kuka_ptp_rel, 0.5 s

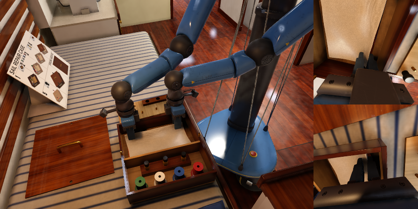R joints 14 31 59 5 -86 -150, 619 -327 767, 8 7 -99, -68 -72 -11, 14. L joints -48 39 46 -6 -85 5, 474 -188 768, 7 9 -99, -68 -72 -11, 14. Torso joints 655. Base. Camera 1002 106 1484, -57 -43 -70, -54 84 -7

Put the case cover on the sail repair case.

R: PTP_REL {A1 0.64, A2 -0.56, A3 3.32, A4 0.46, A5 -3.08, A6 -0.34}
L: PTP_REL {A1 -0.46, A2 -0.84, A3 3.96, A4 0.02, A5 -3.15, A6 0.11}
